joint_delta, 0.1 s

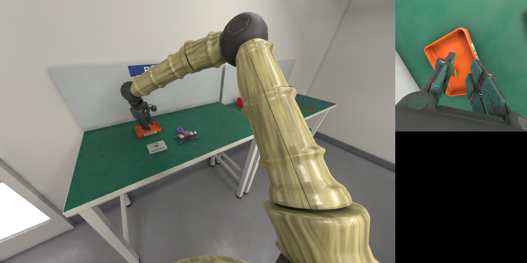R joints 132 11 44 88 117 60 2, 858 -6 911, 31 -12 -94, -78 53 -33, 30. Torso joints 438. Camera 133 -33 1306, 77 -31 -55, -37 -93 0

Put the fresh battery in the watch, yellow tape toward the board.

R527510489543563518622500
